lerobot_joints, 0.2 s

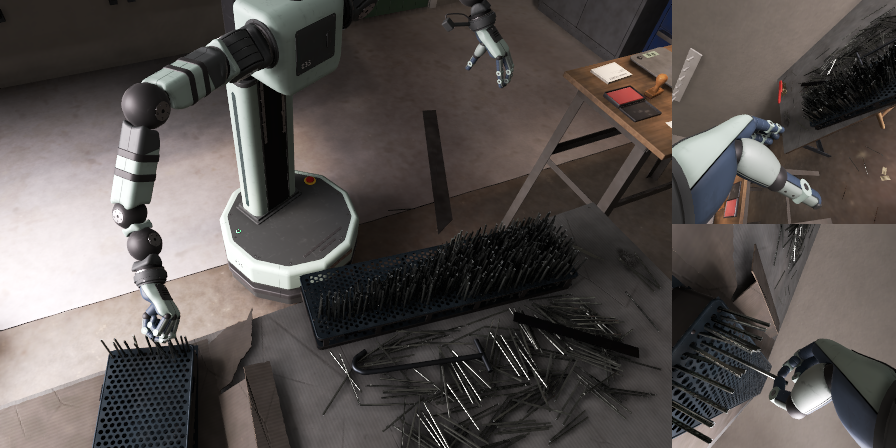R joints 137 70 -40 75 -39 19 -107, 390 -738 169, 26 -77 -58, 96 28 6, 0, tips 14 32 91, 16 45 92, 6 36 57, -8 35 50. L joints 152 41 48 113 60 -8 -23, 504 220 409, 0 0 -100, -100 0 0, 81, tips 13 10 103, 18 -89 104, 3 -89 105, -11 -90 102. Torso joints 621. Base. Camera 986 -886 1161, -42 49 -76, 73 68 4
{"right_j1.pos": 137.5, "right_j2.pos": 70.2, "right_j3.pos": -39.7, "right_j4.pos": 75.1, "right_j5.pos": -38.9, "right_j6.pos": 18.7, "right_j7.pos": -107.5, "right_grip.pos": 0, "right_thumb_x.pos": 14.3, "right_thumb_y.pos": 32.1, "right_thumb_z.pos": 90.7, "right_index_x.pos": 15.6, "right_index_y.pos": 44.8, "right_index_z.pos": 92.3, "right_middle_x.pos": 5.6, "right_middle_y.pos": 36.4, "right_middle_z.pos": 56.9, "right_ring_x.pos": -8.3, "right_ring_y.pos": 34.9, "right_ring_z.pos": 50.2, "left_j1.pos": 152.1, "left_j2.pos": 40.8, "left_j3.pos": 47.6, "left_j4.pos": 112.8, "left_j5.pos": 59.8, "left_j6.pos": -8.0, "left_j7.pos": -22.9, "left_grip.pos": 100, "left_thumb_x.pos": 12.6, "left_thumb_y.pos": 10.3, "left_thumb_z.pos": 103.3, "left_index_x.pos": 17.7, "left_index_y.pos": -89.0, "left_index_z.pos": 104.3, "left_middle_x.pos": 3.4, "left_middle_y.pos": -89.5, "left_middle_z.pos": 105.3, "left_ring_x.pos": -10.6, "left_ring_y.pos": -90.1, "left_ring_z.pos": 102.1, "t1.pos": 620.5, "forward.pos": 0.0, "left.pos": 0.0, "turn_left.pos": 0.0}

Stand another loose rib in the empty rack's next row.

{"right_j1.pos": 137.4, "right_j2.pos": 71.4, "right_j3.pos": -38.3, "right_j4.pos": 75.1, "right_j5.pos": -38.3, "right_j6.pos": 18.7, "right_j7.pos": -109.3, "right_grip.pos": 0, "right_thumb_x.pos": 15.1, "right_thumb_y.pos": 35.3, "right_thumb_z.pos": 88.6, "right_index_x.pos": 15.7, "right_index_y.pos": 41.9, "right_index_z.pos": 90.8, "right_middle_x.pos": 5.5, "right_middle_y.pos": 36.4, "right_middle_z.pos": 57.5, "right_ring_x.pos": -8.3, "right_ring_y.pos": 34.9, "right_ring_z.pos": 50.1, "left_j1.pos": 152.1, "left_j2.pos": 40.8, "left_j3.pos": 47.6, "left_j4.pos": 112.8, "left_j5.pos": 59.8, "left_j6.pos": -7.9, "left_j7.pos": -22.9, "left_grip.pos": 100, "left_thumb_x.pos": 12.6, "left_thumb_y.pos": 10.3, "left_thumb_z.pos": 103.3, "left_index_x.pos": 17.7, "left_index_y.pos": -89.0, "left_index_z.pos": 104.3, "left_middle_x.pos": 3.4, "left_middle_y.pos": -89.5, "left_middle_z.pos": 105.3, "left_ring_x.pos": -10.6, "left_ring_y.pos": -90.1, "left_ring_z.pos": 102.1, "t1.pos": 620.8, "forward.pos": -0.1, "left.pos": 0.0, "turn_left.pos": 0.0}
